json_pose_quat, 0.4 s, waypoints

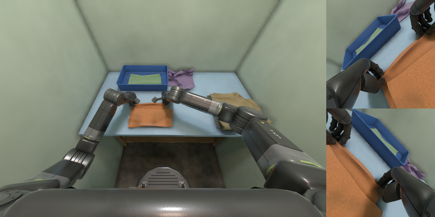R 544 -14 17, 2 1 -100, 96 28 2, 0, tips 16 44 121, 20 60 125, 5 57 125, -13 54 122, -27 56 109. L 533 197 17, 2 0 -100, -98 17 -2, 1, tips 18 -45 121, 23 -60 125, 4 -60 125, -13 -54 122, -28 -56 109. Base. Head 0 52. Camera 80 1 593, 59 0 -80, 0 -100 0
{"right": {"position": [0.544, -0.014, 0.017], "rotation": [0.003, 0.600, 0.800, 0.011], "gripper": 0.000, "thumb": [0.016, 0.044, 0.121], "index": [0.020, 0.060, 0.125], "middle": [0.005, 0.057, 0.125], "ring": [-0.013, 0.054, 0.122], "little": [-0.027, 0.056, 0.109]}, "left": {"position": [0.533, 0.197, 0.017], "rotation": [0.007, -0.643, 0.766, -0.009], "gripper": 0.001, "thumb": [0.018, -0.045, 0.121], "index": [0.023, -0.060, 0.125], "middle": [0.004, -0.060, 0.125], "ring": [-0.013, -0.054, 0.122], "little": [-0.028, -0.056, 0.109]}, "base": [0.000, 0.000, 0.000], "head": [0.000, 0.906]}

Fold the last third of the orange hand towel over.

{"right": {"position": [0.536, -0.017, 0.062], "rotation": [0.037, 0.602, 0.796, 0.043], "thumb": [0.019, 0.067, 0.110], "index": [0.020, 0.040, 0.118], "middle": [0.004, 0.049, 0.121], "ring": [-0.013, 0.053, 0.122], "little": [-0.027, 0.055, 0.109]}, "left": {"position": [0.526, 0.197, 0.061], "rotation": [0.038, -0.641, 0.765, -0.043], "gripper": 0.000, "thumb": [0.019, -0.067, 0.110], "index": [0.020, -0.042, 0.118], "middle": [0.004, -0.050, 0.121]}}
